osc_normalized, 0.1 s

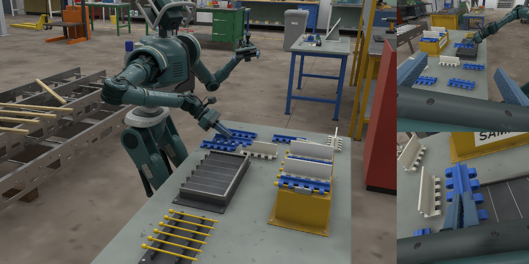R 454 -321 127, 84 1 -55, 0 -100 -1, 5. L 374 248 319, 18 -98 -11, -96 -16 -22, 110. Base. Camera 817 -1700 709, -31 87 -37, 94 34 2

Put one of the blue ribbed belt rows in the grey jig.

[-0.036, -0.051, -0.024, 0.000, 0.000, 0.000, 1.00, 0.000, 0.000, 0.000, 0.000, 0.000, 0.000, -1.00, 0.000, 0.000, 0.000]
